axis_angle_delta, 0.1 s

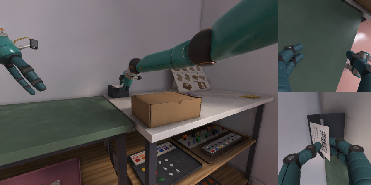R 875 -299 862, 87 1 -50, -50 0 -87, 11, tips 0 -15 145, 12 12 147, -12 15 147. L 641 60 905, 1 -47 -88, -92 -35 17, 92, tips 0 55 145, 12 -53 147, -12 -54 146. Base. Camera 176 -44 954, 86 -47 -18, -48 -88 0

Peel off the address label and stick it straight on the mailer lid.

right gripper: 0.2; thumb: 0.0 0.5 0.0; index: 0.0 -0.6 0.0; middle: 0.0 -0.5 0.0
left position: 0.0 0.0 0.0; gripper: 9.2; thumb: 0.0 -0.1 0.0; index: 0.0 0.0 0.0; middle: 0.0 0.0 0.0
base: 0.0 0.0 0.0
